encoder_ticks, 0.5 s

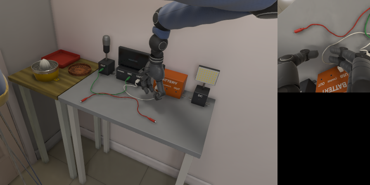R joints 86 32 -111 100 -67 -9 84, 732 -149 866, 3 -1 -100, 30 95 0, 28, tips 0 -26 159, 15 25 160, -15 25 160. Torso joints 842. Base. Camera 79 -598 1415, 64 52 -57, 67 -74 8
3021,2413,782,3182,1286,1941,3005,28,0,-26,159,15,25,160,-15,25,160,842,0,0,2048

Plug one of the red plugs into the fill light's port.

3000,2444,801,3217,1265,1921,3296,28,0,-26,159,15,26,160,-15,25,160,842,0,0,2048
